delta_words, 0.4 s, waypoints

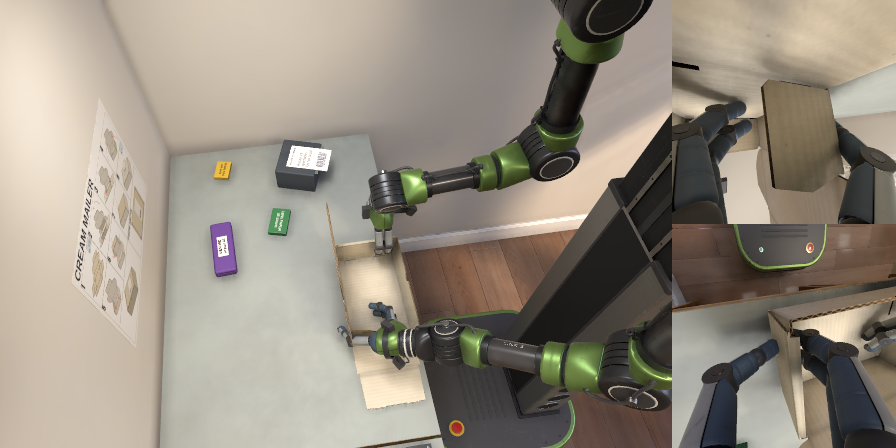R 98 1134 668, 4 96 -29, 12 -29 -95, 5, tips 0 -13 143, 12 8 145, -12 9 145. L 41 1148 476, -54 56 62, -81 -14 -58, 79, tips 0 50 146, 12 -48 145, -12 -43 147. Base. Camera 1180, -1 84 54, 100 1 0

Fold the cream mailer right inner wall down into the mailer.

R left 1 down 7 near 1 tipaway 3 tipleft 1 close 4t500522489i500484493m500485493 L right 2 down 12 near 4 tipnear 3 tipleft 2 close 4t500498500i500504502m500500500 B500500500
